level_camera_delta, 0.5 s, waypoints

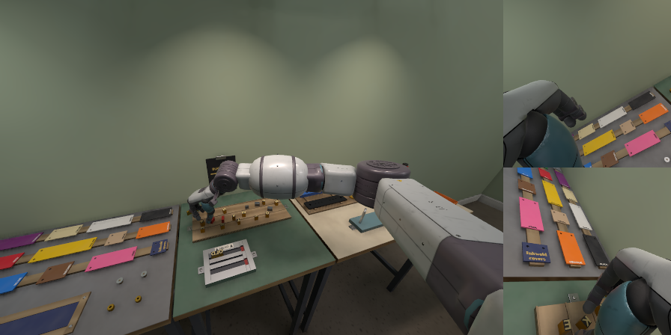R -201 520 508, -2 100 1, -93 -2 36, 13, tips 21 35 153, 23 81 155, 8 54 93. L -508 119 182, 0 100 0, 35 0 -94, 119, tips 22 14 152, 30 -130 154, 6 -130 154. Camera 598, 0 48 88, 100 0 0

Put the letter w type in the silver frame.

R449512570499432503501t500500500i500501499m500500499 L500501500500500500500
